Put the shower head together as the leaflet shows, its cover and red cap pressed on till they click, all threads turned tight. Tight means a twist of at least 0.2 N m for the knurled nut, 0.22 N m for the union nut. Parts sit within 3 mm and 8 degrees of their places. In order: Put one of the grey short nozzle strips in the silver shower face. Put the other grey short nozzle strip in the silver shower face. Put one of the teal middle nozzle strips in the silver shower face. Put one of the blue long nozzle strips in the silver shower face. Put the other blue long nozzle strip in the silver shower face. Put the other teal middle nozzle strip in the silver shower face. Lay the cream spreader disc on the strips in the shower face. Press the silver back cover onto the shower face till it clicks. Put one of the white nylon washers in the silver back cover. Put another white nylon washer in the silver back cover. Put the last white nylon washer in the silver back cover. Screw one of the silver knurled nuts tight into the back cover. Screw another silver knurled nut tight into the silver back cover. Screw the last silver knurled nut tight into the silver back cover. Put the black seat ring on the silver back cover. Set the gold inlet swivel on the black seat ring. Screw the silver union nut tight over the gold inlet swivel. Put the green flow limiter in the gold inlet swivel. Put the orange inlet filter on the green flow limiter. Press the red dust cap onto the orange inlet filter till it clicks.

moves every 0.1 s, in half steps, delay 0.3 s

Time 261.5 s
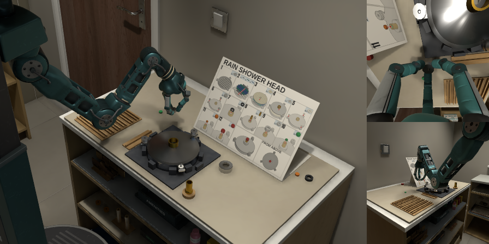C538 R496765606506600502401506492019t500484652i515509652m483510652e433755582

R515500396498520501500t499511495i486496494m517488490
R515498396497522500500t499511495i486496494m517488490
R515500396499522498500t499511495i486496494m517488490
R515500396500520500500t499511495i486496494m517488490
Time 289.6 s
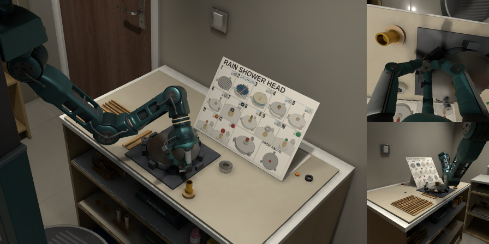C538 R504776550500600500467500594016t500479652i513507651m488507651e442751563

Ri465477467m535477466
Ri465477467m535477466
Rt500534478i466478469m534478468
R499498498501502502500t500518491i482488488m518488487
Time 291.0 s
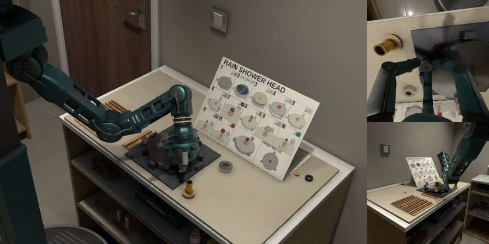C538 R504776550500600500482500598026t500474651i516509651m484509651e443750564

R498500497500406500500t500500501i503502501
R499500498502406499500
R500500497502406499500
R499500498499430498500i501501500
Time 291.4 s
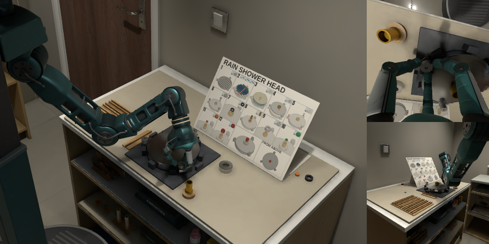C538 R504776549499600500437499578028t500476652i519511652m482511652e437755561

R499498498499470498500
hold
Rm499500500
Rt500501500
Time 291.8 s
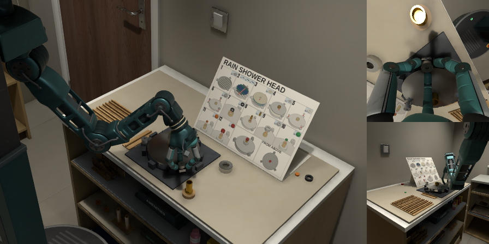C538 R504776549500600499405500531031t500476652i520512652m479512652e433757558

Rt500505500i497498500m504498500
hold
Rt500505500
Rt500500499i497498500m504498500
Rt500499499i497498500m504498500
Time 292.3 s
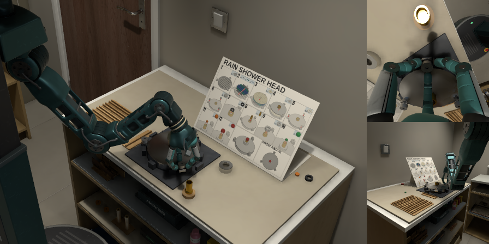C538 R504776549500600500405500530028t500478653i520511652m480511652e434757557

Ri497498500m504498500
Rt500501500i501500500m501500500
Rt500516493i483490490m517490489
Rt500528484i469482476m531482475
R500500500t500535477i461477464m539477463
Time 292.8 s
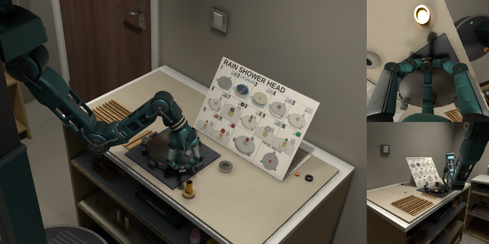C538 R504776549500600500405500530023t500477652i517510652m485509653e434757557

Ri463478466m538478465
R500498500500498500500t500533479
Ri464479467
hold
hold
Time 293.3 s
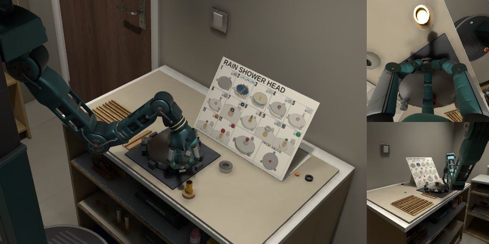C538 R504777549500600500405500531018t500481651i514508651m486508651e433758557

R500498503500518500500
R500498503500548500500
R501498502500568500500
R502498499500574500500
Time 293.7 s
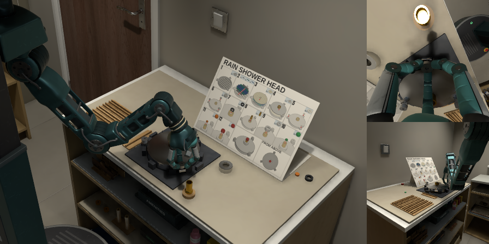C538 R504777549500600500406500535018t500481651i514508651m487508651e434757558

R500498497500576500500t500534478i464479468m535479467
R502498496500576500500i465479468m534480468
R502498493498558501500i464478468m533480469
R499498488498528501500i463477467m528483474
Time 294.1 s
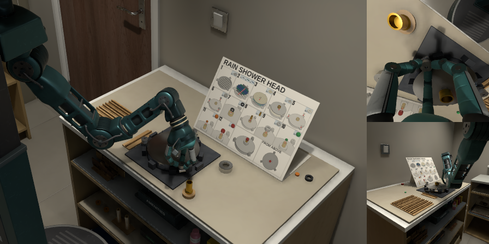C538 R504776550500600501436500577017t500478652i514508650m489506650e437755562

Ri463477466m526484477
Rt500536477i462476465m524485479
Rt500536476i462475464m523485481
R496500491500518503500i462475463m523486481
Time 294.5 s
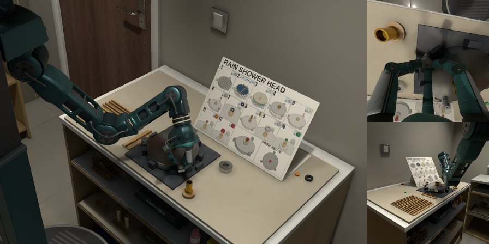C538 R505776551501600500458500591013t500479652i515509651m495503646e440752563

R498502494500544503500t500535477i463475464m522486482
R498500497498544501500i463474463m522486482
R495500496498524501500t501535477i463474464m520487484
Rt500534478i465480468m523487477
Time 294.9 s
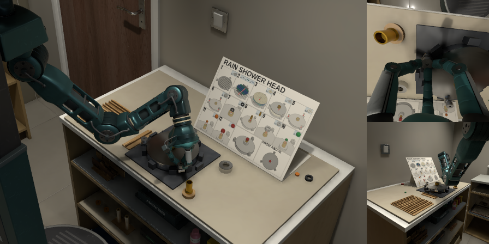C538 R505776551501600501471499596013t500479652i516509651m496502646e442751564

hold
Rt500531481i468481471m520489480
Rt500516492i483490488m510494491
Rt500499500i499500500m500500501
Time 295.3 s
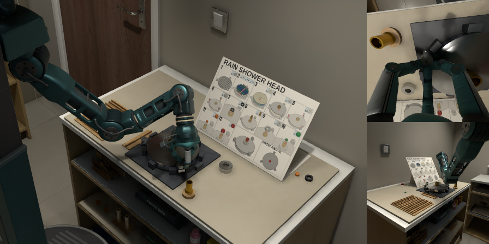C538 R507777552502600500481500598005t500481651i511506649m501499644e443749564

Ri501500500m499501500
R484500489t500499500i501501500m498501500
Rt500500499i501501499
Rt500499499i502501500m498501500
Rm498501500
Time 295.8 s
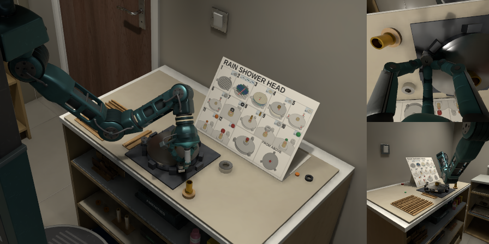C538 R506776552501600500481500598009t500477652i513507650m499500645e443749564

Rt500500499i501501500
Ri500500499
Ri500500499m500500499
R491502492500472503500t500502499
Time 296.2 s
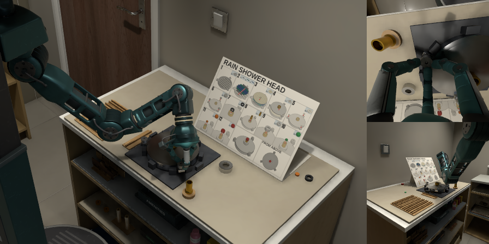C538 R505776551501600500482500598015t500475652i515509650m496502645e443750564

R490502487500432503500t500503499
R493504500500432500500i497498498m504498498
R494504522500466500500m506497497
R491504522t500501500i496497498
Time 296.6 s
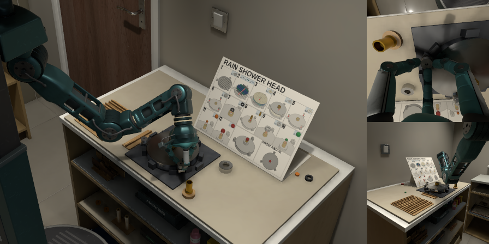C538 R505776550500600500467500594019t500475651i517510650m493504646e441752563

R487504502i498499500
R477504492t500506499i500500501m500500501
R467504490t500507499
R468504481t500509498
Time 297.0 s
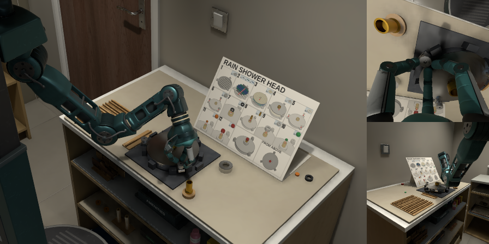C538 R504776553501600500447500585015t500472652i514508649m498501643e438754564

R476504468t500513496
R494504469t500513495m507496496
R513506478t500510496m512493493
R526508475m516491491
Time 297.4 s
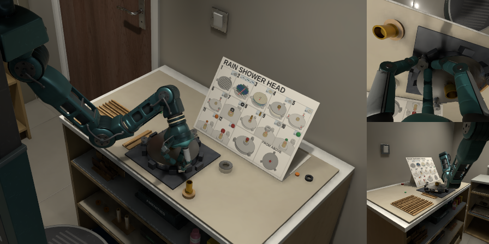C538 R500776550501600500446500584022t500472653i515509650m490506648e436756562

R532508466t500507497m518489490
R537508470m521488488
R547508480m525486485
R530514493t500500499m526485484
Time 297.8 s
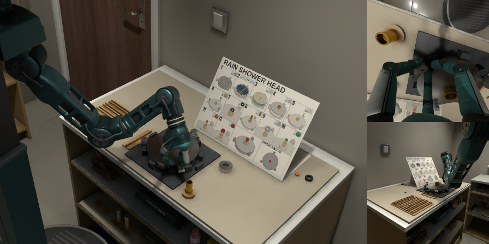C538 R501775548499600502445498583022t500479651i515509650m483510651e438754561

R509516506t500497502m525486483
R502514516t500496502i492495498m524486482
R505516526t500497502i490494498m524486480
R496516531i488493498m524486480
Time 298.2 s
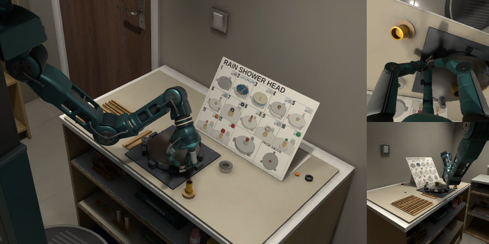C538 R507775548500600501446499584020t500483648i522513651m490506649e442751561

R482518533i487493498m514492487
R477516520i489493497m492505507
R476510498m485508513
R474504485t500506498m486508511
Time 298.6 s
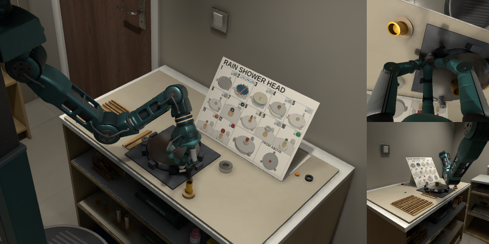C538 R505775553500600500447500585021t500476651i515509650m513493631e440752564

R464504482t500508497i498499499
R469504478t500511497i499499500
R480504473t500514495i502501500m497502502
R499506476t500511496i503502501m498501503
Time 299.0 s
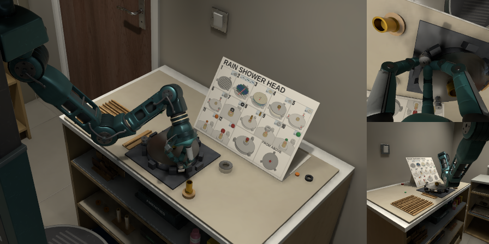C538 R502776552501600500446501584012t500471653i512507649m501500641e436755563

R519506486t500505498
R528504487t500497501m498501503
R526506481t500495502i501501500m497502503
R526506488m496502504
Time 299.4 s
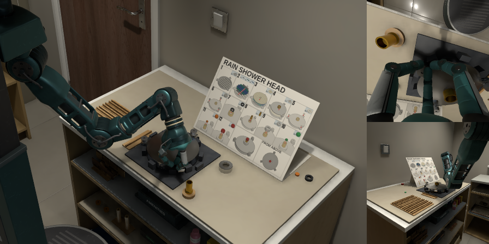C538 R500776547500600500446500584006t500484649i513508649m498501643e437755561

R529506506m495503504
R521504522
R504504529m494504505
R500504537
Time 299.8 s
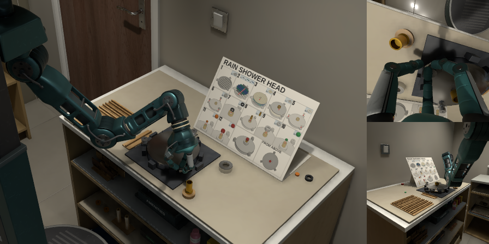C538 R506776545500600500447500585008t500480651i515508650m500500642e440752560

R504504542i496497498
R496506548i494496498
R480504553503498500500i490494496m494503503
R469506548i488493495
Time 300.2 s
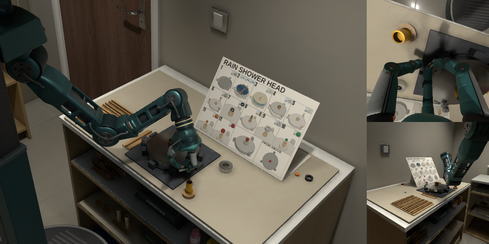C538 R507776547500600499447501585014t500480651i521512652m498501644e441752562

R497498512497500500500t500502500i485491494m495503503 B500500500
R495496514497500500500i483490494
R492494519i482490494
R495498516i482489492m501500500
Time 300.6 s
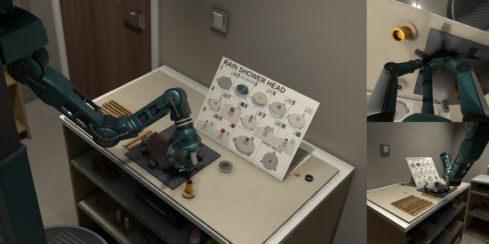C538 R507776547501600499447502585015t500480651i522513652m499501643e440753562

Ri481489491
Ri480489489m502499498
Ri479488488m504498498
R496492518t500498500i480489488m502499498
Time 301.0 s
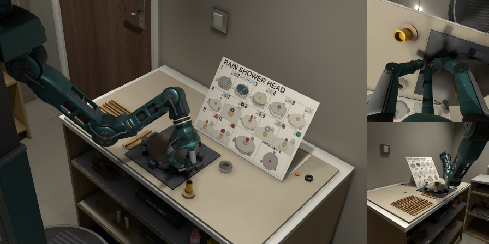C538 R507775546502600496447504585014t500482651i520511653m495503646e440753562

R498484517i480488487
R496480521503490500500t500498500i480488486
R491482524504478502500m504498497
R490488527506470501500i482490487m502499498
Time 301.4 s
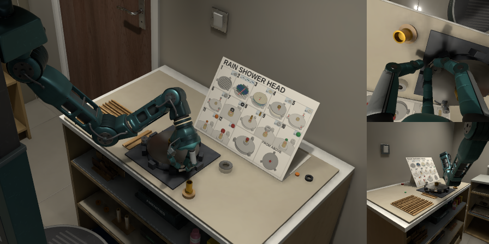C538 R507775546502600496447504585015t500481651i519511652m495503646e440752562

R496490528507466502500m501500500
R494498515504466505500t500498501i504502503m491505505
R491502504504468502500t500497501i512507506m487507505
R491504502504468502500i514508508m488507505
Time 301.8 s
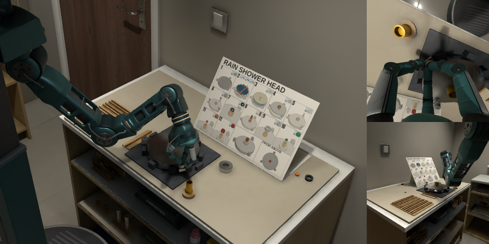C538 R505772550501600499434502575006t500479651i508504645m496502644e439753562

R496508501503468500500t500498501i511506505m490506504
R498510501502466499500
R498512501500466500500
R500514500500470500500
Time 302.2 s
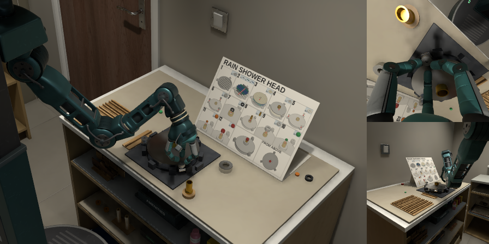C538 R503772552499600501417498556025t500477652i518510651m483510650e437755560

R500516500502474499500m499501500
R498512501502482499500
hold
R501500502
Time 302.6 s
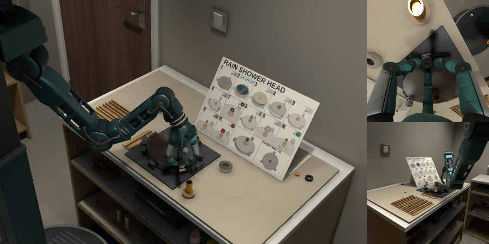C538 R503776552499600502405499532031t500476652i521512652m479512652e434757558

hold
hold
R501500492497502500500
R504498485494504499500
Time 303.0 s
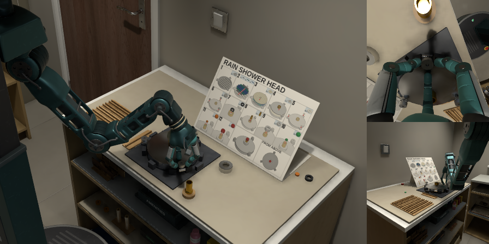C538 R503776552499600502404499529032t500476653i521512652m479512652e434757558

R504498489497504500500
hold
hold
hold
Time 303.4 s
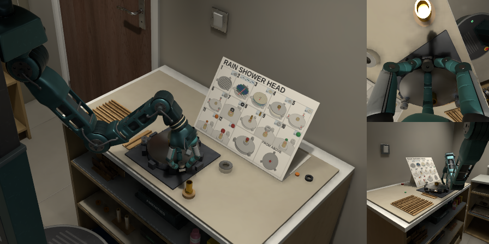C538 R504776550500600500405500531032t500476653i521512652m479512652e434757558

Rt500505500i497498500m504498500
hold
Rt500505500i496498500
Rt500505500i496498500m504498500
Rt500501500i501500500m504498500
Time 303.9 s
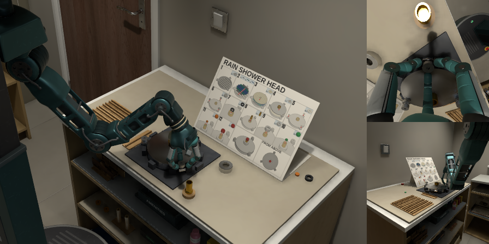C538 R504776550500600500405500531026t500479653i519511652m481511652e434757558

Rm504498500
Rt500507497i493496497m506496497
Rt500517492i480488490m517490490
Rt500518492i480488489m518490489
Rt500519490i478487487m520488487
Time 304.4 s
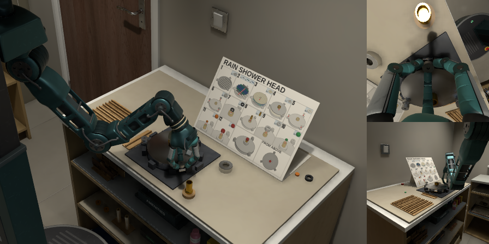C538 R504776550500600500405500531022t500481653i518511652m484509653e434757558

Rt500521488i476486484m524486483
Rt500522488i474485483m526485482
Rt500523487i473484481m527484480
Rt500526484i469482477m530482476
Rt500529482i467481474m533480473
R498498501500514500500t500530481i465480472m534480471
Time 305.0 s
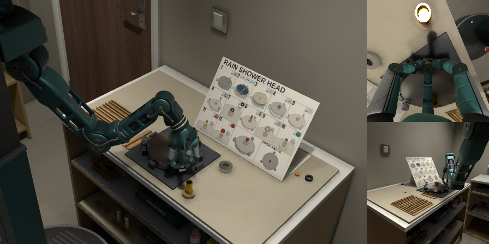C538 R504776550500600500405500531018t500483652i516509652m485509652e434757558

R498498501500540500500m534479471
R498498501499560498500
R501498502499566498500
R502498499500552500500
R502500496500526500500i466480473m532480473
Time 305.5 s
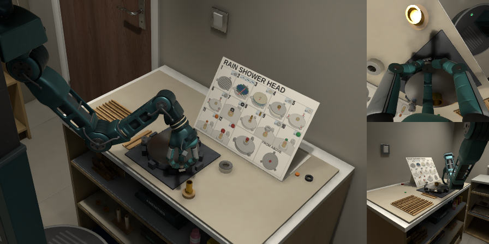C538 R504776550500600500416500554018t500483652i515509651m486508651e435756560

R499500498i464479471m531481474
hold
hold
hold
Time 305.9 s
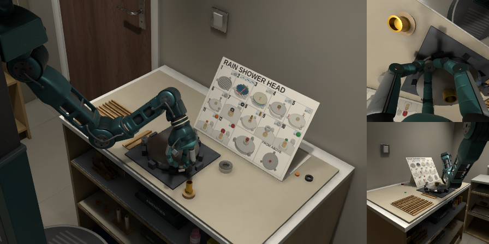C538 R504776550500600500431500572017t500485652i518510652m487507650e437755561

R498500501500532500500
R500498500500558500500
R498500501500542500500
R497500502500518500500t500526483i462477470
hold
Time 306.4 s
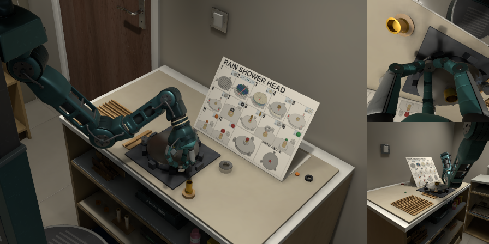C538 R504776549500600500447500585017t500486651i519511652m488507650e439753562

Ri461477469
R497500502500508500500
R497500502500530500500
R495500504502550499500i461477468m531483475
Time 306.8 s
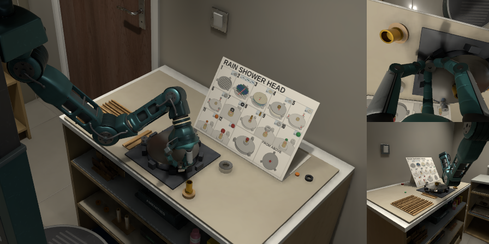C538 R505776549500600500452500588017t500486651i519511653m488507650e440753562

R495500504500540497500
R493500498498520501500i460476467m527486478
Ri460476467m525487480
Rt501529482i461476467m525488480
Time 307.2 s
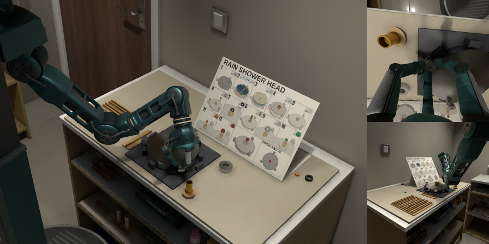C538 R505776550500600500472500596016t500484652i519511653m491505649e442751563

Rt501522488i468480478m520490486
R490498497t500508497i488492495m507496496
R490496497500496500500t500499500i500500501m499500500
R490498497500464500500t500499500i501500500
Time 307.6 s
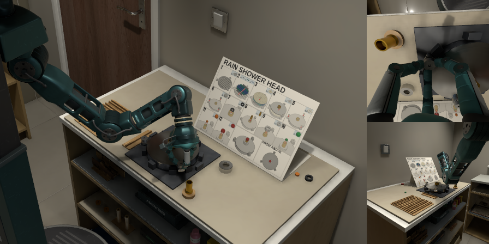C538 R505776550500600500476500597016t500484652i520511653m491505649e443750564

R490502497501430502500t500499499i501501499m499500499
R492502496501412502500t500499499i501501499m499500499
R492502496500408500500t500496499i503502499m496503499
R493502498500408500500t500494500i502501499m494504500
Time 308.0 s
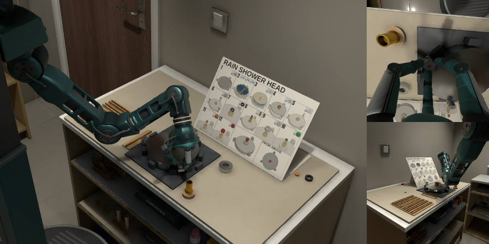C538 R504776550500600500451500587022t500481652i522512654m488507650e439753563

R496500498500414500500t500496501i499500500m493504501
R500498497500446497500t500498501m494504502
Rm497502502
R500500500
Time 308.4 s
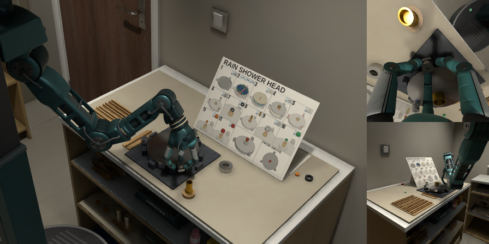C538 R503776549499600500407499537032t500476652i523513652m481511651e434757558

R500500503500500500500
Rt500503500i497498500m502499500
Rt500505500i495497500m504497500
Rt500505500i495497500
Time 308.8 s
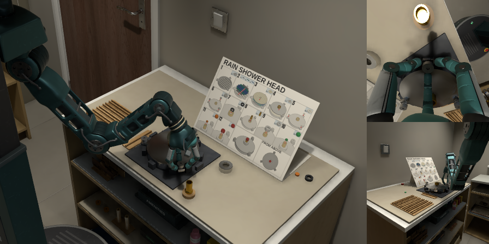C538 R503776549500600500405500530033t500476652i522512653m478513652e433758557

Rt500505500i495497500m504497500
Rt500500499i499499500m504497500
R500500500t500499500m504497500
Rm505497500
